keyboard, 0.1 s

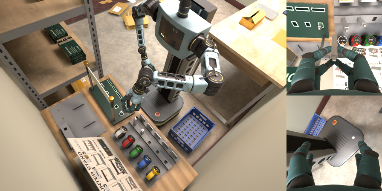R 169 1318 1067, 34 79 -51, -89 45 11, 112, tips 19 -66 131, 19 66 131, -19 66 131, -19 -66 131. L -5 838 432, -33 91 -26, 61 -1 -79, 8, tips 19 12 130, 19 -12 129, -19 -4 128, -19 6 128. Base. Camera 1880, 8 85 52, 100 -9 0

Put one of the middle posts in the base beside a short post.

L> a15 f14 w16 x8
